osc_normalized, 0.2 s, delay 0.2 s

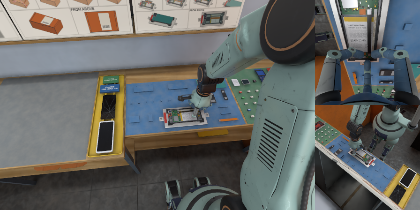R 385 -23 858, 0 -2 -100, 87 -50 1, 19, tips 0 -17 133, 15 9 133, -15 8 132. Base. Camera 42 203 1488, 53 -6 -85, -10 -99 0

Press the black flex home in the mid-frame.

[0.008, 0.221, -0.013, 0.191, 0.008, -0.001, 0.74, 0.000, 0.000, 0.000, 0.000, 0.000, 0.000, 0.000, 0.000, 0.000, 0.000, 0.000, 0.000]
